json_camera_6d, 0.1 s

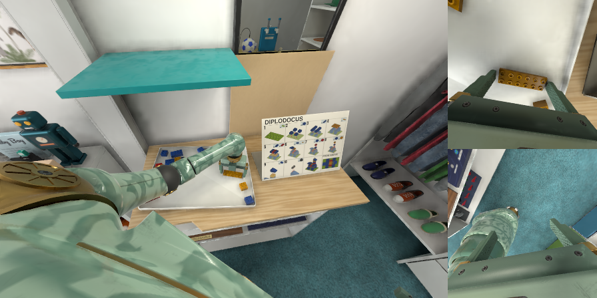R 387 498 426, 0 68 73, 86 38 -35, 110. L 45 118 747, 1 68 73, 98 15 -14, 105. Base. Head 31 47. Camera 647, 0 -68 -73
{"right": {"position": [0.387, 0.498, 0.426], "rotation": [0.514, -0.627, 0.585, 0.858, 0.377, -0.350], "gripper": 0.110}, "left": {"position": [0.045, 0.118, 0.747], "rotation": [0.203, -0.717, 0.667, 0.979, 0.145, -0.143], "gripper": 0.105}, "base": [0.000, 0.000, 0.000], "head": [0.540, 0.821]}

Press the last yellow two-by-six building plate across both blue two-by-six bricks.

{"right": {"position": [0.387, 0.498, 0.426], "rotation": [0.514, -0.628, 0.584, 0.858, 0.377, -0.350], "gripper": 0.110}, "left": {"position": [0.045, 0.119, 0.747], "rotation": [0.203, -0.717, 0.667, 0.979, 0.145, -0.142], "gripper": 0.068}, "base": [0.000, 0.000, 0.000], "head": [0.538, 0.821]}
